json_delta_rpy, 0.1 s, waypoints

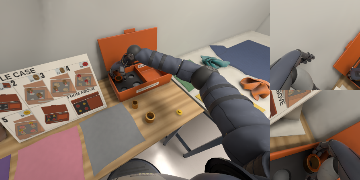R 620 21 923, 4 -3 -100, 52 86 0, 61, tips 15 9 124, 24 84 126, 6 85 125, -10 40 66, -21 39 60. L 599 113 1399, 0 0 -100, -100 0 0, 96, tips 15 12 123, 21 -106 124, 4 -106 125, -13 -107 122, -28 -104 102. Base. Head -8 50. Camera 125 -11 1384, 64 -9 -77, -14 -99 0

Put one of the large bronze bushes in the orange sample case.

{"right": {"position": {"x": 2.0, "y": 0.9, "z": 16.8}, "rotation": {"roll": 0.6, "pitch": 0.8, "yaw": -0.3}, "grip": 0.66, "thumb": {"thumb_x": 0.2, "thumb_y": -0.7, "thumb_z": 0.1}, "index": {"index_x": 0.1, "index_y": 0.1, "index_z": 0.0}, "middle": {"middle_x": -1.3, "middle_y": 4.8, "middle_z": -0.1}, "ring": {"ring_x": 0.0, "ring_y": -0.1, "ring_z": -0.1}, "little": {"little_x": 0.2, "little_y": 0.0, "little_z": 0.1}}, "left": {"position": {"x": 0.9, "y": 0.6, "z": -0.5}}}
